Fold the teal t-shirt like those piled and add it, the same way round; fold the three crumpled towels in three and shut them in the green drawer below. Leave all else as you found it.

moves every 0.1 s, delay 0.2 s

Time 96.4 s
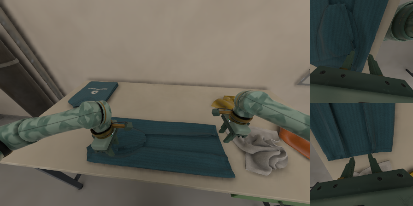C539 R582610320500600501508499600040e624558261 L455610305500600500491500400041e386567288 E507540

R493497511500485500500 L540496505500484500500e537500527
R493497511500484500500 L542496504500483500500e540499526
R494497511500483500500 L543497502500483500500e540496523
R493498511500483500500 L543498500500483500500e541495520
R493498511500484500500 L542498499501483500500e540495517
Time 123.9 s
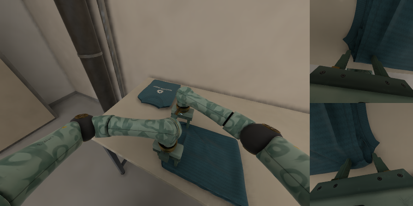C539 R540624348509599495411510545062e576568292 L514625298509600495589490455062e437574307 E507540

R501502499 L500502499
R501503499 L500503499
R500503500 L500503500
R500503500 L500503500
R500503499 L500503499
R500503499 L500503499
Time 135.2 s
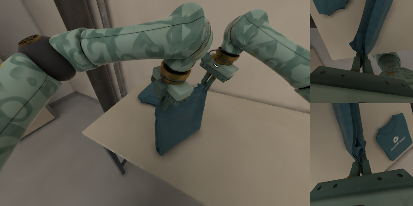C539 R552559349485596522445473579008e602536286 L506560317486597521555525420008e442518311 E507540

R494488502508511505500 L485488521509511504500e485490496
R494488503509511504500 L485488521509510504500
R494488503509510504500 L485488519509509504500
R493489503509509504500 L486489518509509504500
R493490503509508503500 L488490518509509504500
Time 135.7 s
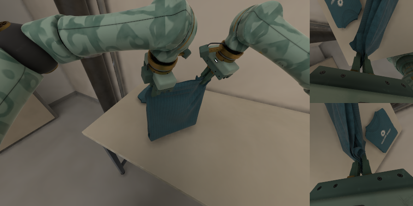C539 R549552351483589541466455583008e605535284 L497553330484590540534543416008e435513309 E507540

R493490503508508503500 L488491518509508503500e485502499
R493490502509508503500 L488491518510508502500e484504499
R493490502509508502500 L488490517510508503500e486510502
R492491503509508502500 L489491517510507503500
R492490503510508502500 L489490518510507502500
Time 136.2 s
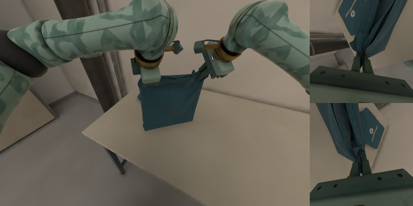C539 R546547353485581556480442579008e606535283 L491548340487582556520557420008e427515309 E507540

R492492502510508502500 L489492517510508501500
R491491503510508502500 L489492517510508501500
R491492504510507501500 L490493517511507502500
R491492504511507501500 L490492517511507501500
R491493503511507500500 L490492516511507501500
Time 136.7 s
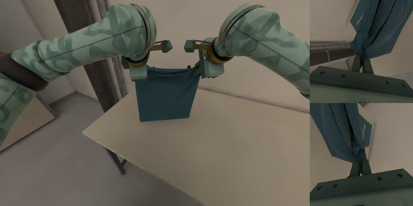C539 R541542355493568573495427568008e604535284 L485544350494569572506572431008e419526310 E507540

R491493503511507500500 L489493516512506501500
R491493503511506500500 L490494515511505500500
R492494503510506500500 L491494514510505500500e490525497
R493495503509505500500 L493495512510505500500e491525496
R493496503508504500500 L493496511509504500500e492522496
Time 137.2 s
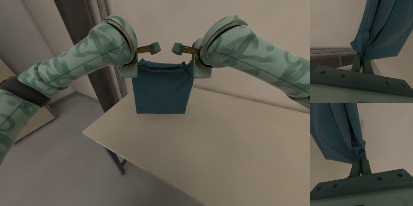C539 R536539357502552585502415552008e599535287 L480540359503554584499584446008e413539310 E507540

R494496502507504499500 L494496509508503499500e492516495
R494497501507504499500 L495497508507503499500e491512495
R495497501506503500500 L495497506506503500500
R496498501505502500500 L496498505505502500500
R497498502504502500500 L497497504504502500500
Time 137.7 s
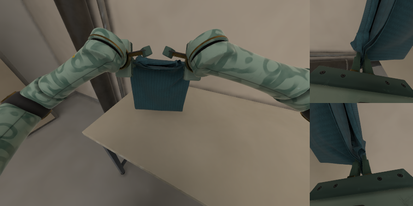C539 R532537359509540591505408540008e595535290 L476539365510541590496591459008e408549307 E507540

R498499501503502499500 L498498503503501500500
hold
R500499499501500500500 L499500500501500500500
hold
hold
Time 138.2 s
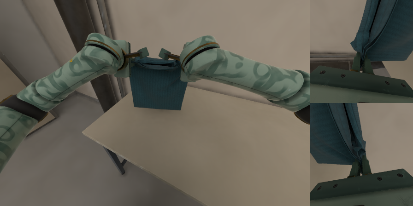C539 R531537360512536593505407535007e592536291 L475538367512537592495593463008e405551306 E507540

hold
hold
hold
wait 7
B502502498
B505506496
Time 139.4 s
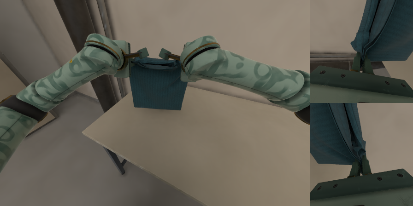C539 R531537360512536593505407535007e592536291 L475538367512537592495593464008e405551306 E507540

B507509495
B510511493
B512514491
B514516489
B516519488
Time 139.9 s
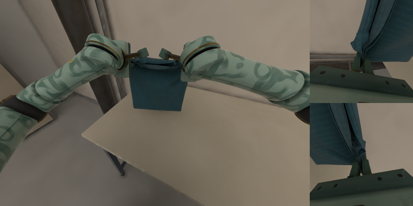C539 R531537360512536593505407535007e592536291 L475538367512537592495593464008e405551306 E507540

B518521487
B520523485
B522524484
B523526483
B523527482
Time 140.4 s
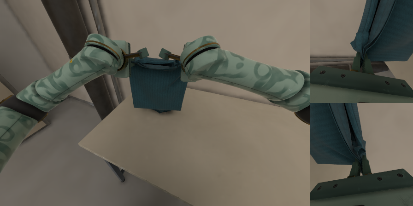C539 R531537360512536593505407535007e592536291 L475538367512537592495593464008e405551306 E507540

B524528481
B525528482
B525529482
B525529481
B525528481
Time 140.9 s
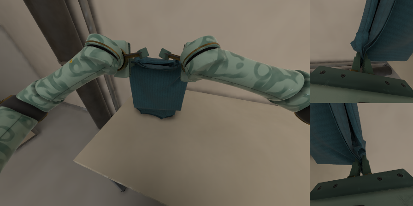C539 R531537360512536593505407535007e592536291 L475538367512537592496593464008e405551306 E507540

B524527482
B523526483
B521525484
B520524485
B519522486
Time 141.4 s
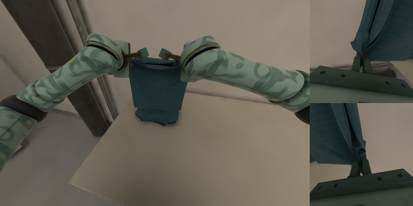C539 R531537360512536593505407535007e592536292 L475538367512537592495593464008e404551308 E507540

B517519487
B515517488
B513515490
B511513492
B508510494
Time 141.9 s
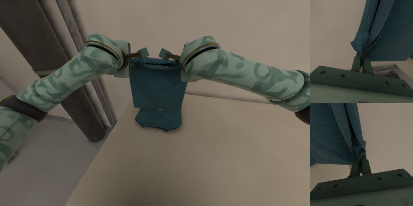C539 R531537360512536593505407535007e592536291 L475538367512537592496593464008e405551306 E507540

B505506496
B503503498
hold
hold
hold
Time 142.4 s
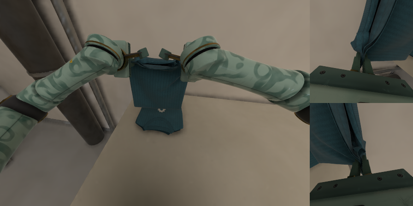C539 R531537360512536593505407535007e592536291 L475538367512537592496593464008e405551306 E507540

hold
hold
hold
hold
hold
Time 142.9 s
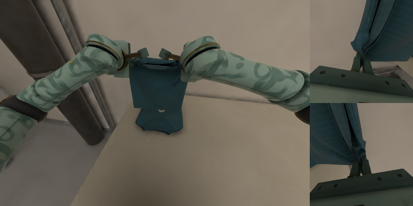C539 R531537360512536593505407535007e592536291 L475538367512537592496593464008e405551306 E507540

hold
hold
hold
R500500502 L501499501
R500500505 L502498504501501500500
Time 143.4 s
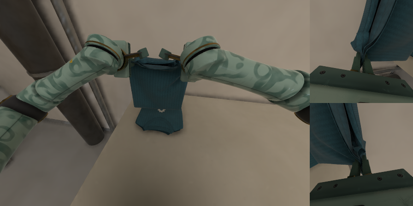C539 R531537360512536593505407535007e592536291 L475538367512537592496593464008e405551306 E507540

R501500506501501499500 L502498507502501500500
R502500507 L502499509
R503500509502501500500 L503499510502500500500
R504500511503501500500 L504499512503501500500
R504499513503501500500 L504500514503501500500
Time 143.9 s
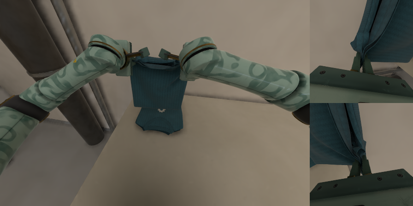C539 R531537362513535593504406535007e592536292 L476538370513535593495593465008e406552306 E507540

R504499514503501500500 L503500516503501500500
R504500516503501500500 L504500518503501500500
R505501518503501500500 L505500519503501500500
R505501519504501500500 L505501521504501500500
R505501520504501499500 L505501523504502500500
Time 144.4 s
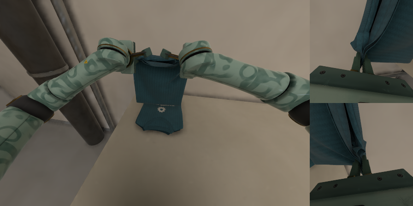C539 R534538371515531594505405530007e591538292 L478538380514531594495595469008e408553307 E507540

R505501522504501499500 L505501524504501499500
R506502524504501500500 L506501525504501499500
R507503524503501500500 L506502525503501500500
R506503524503500500500 L506502525503501500500
R505502524503500500500e492498503 L505502524504500499500
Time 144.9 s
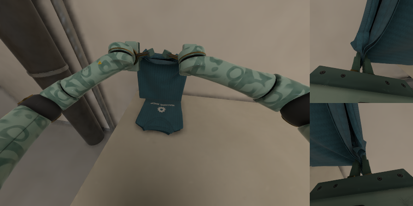C539 R537539384517525595504403525007e588539293 L482540393516525595495597475008e413553309 E507540

R505503524503500500500e492497503 L505502524504500499500
R506503524503500500500 L505503524
R506504524503500499500 L506504524503500500500
R506504523503500499500 L506505523
R505506522503500500500 L505505522502500499500
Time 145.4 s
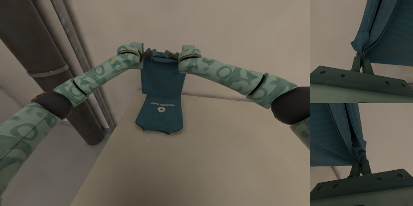C539 R540541396517521596504402521007e584539295 L485542406517521596496598479008e421553311 E507540

R504506520 L504504521502500499500
R504506518502500500500 L504505519503500500500
R504505517 L504505517
R504505515502500500500 L503504515
R503504513 L503503513501500499500
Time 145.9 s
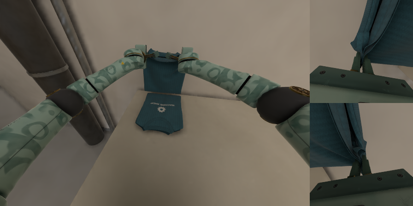C539 R542544408517517597503402517007e576540297 L487545418517518597496598483008e430551313 E507540

R502504512 L503503511502500499500
R502503510 L502503510
R502502508501500500500 L501503508
R502501506 L501502506
R501501504 L500501504
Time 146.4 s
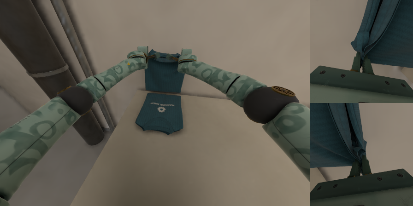C539 R544547416517516597503401516007e568541298 L489548426518516597497599484008e438550314 E507540

R500500502 L501499502
hold
hold
L499499499501500500500
L499499499
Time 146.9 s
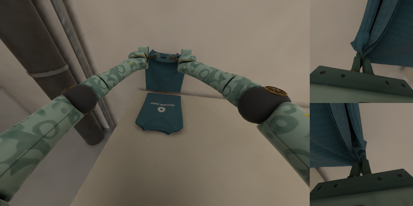C539 R545548418517516597503401515007e565541299 L490549428518516597497599484008e442548314 E507540

hold
hold
hold
hold
hold
hold
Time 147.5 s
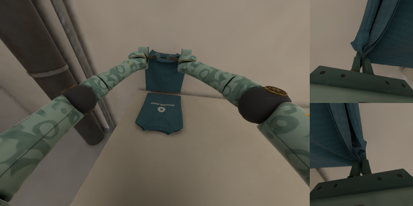C539 R545548418517516597503401515007e565541299 L490549428518516597497599485008e441549314 E507540

hold
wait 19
R500501499501501500500 L500500499501499500500
R500504499 L500503499
R500507498501500500500 L500506499
R500509497 L499508498501500500500
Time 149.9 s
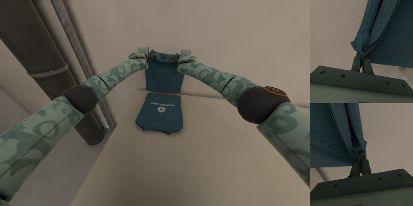C539 R545548418518515597503401515007e565542299 L490549428517515597497599485008e442549314 E507540

R501510496 L499510496
R500511495 L499511494e493507499
R499510493 L499511493
R499510491 L499510491
R499509489 L498509489499500500500
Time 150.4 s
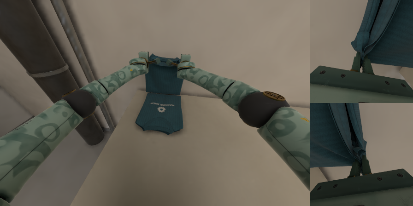C539 R545554417517515597503401515007e567545298 L490555427517515597497599486008e440553313 E507540

R498508488499500500500 L498508489
R499508488e512501498 L498508489
R499508488499501501500e510501498 L499509488499500500500
R498508489e508504498 L498508489
R498508489499500500500e509506498 L498508489499500500500
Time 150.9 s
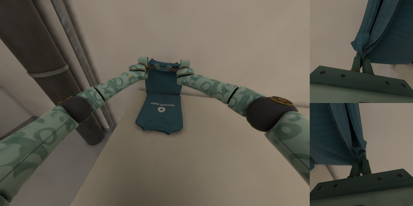C539 R544560411517516597503401516007e573548297 L489561421517516597497599484008e434558312 E507540

R499508489499500500500e509506497 L498508489
R499508489499500500500e508506497 L498508489499500501500
R498508489499500500500 L498508489
R498508489499500501500 L498509489499499500500
R498507489499500501500 L498509489499499500500
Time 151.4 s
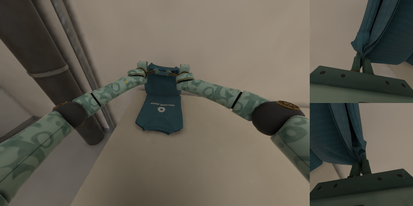C539 R543565406517519597503402518007e578550296 L488565415517519597497598482008e429562311 E507540

R499508489499500500500 L499508489499500501500
R498508488499500500500 L498508489499500501500
R498507489499501500500 L498507489498500500500
R499506490499501500500 L499506490
R499506491499500500500 L498506492499500500500
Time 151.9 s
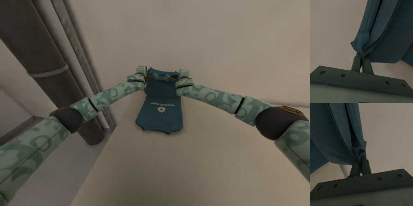C539 R542570400517521596504402521007e582554294 L487570410516521596496598479008e425567308 E507540

R499505493499500501500 L499504494
R499503496 L499502495
hold
R500499498500500500500 L500500499500500501500
hold
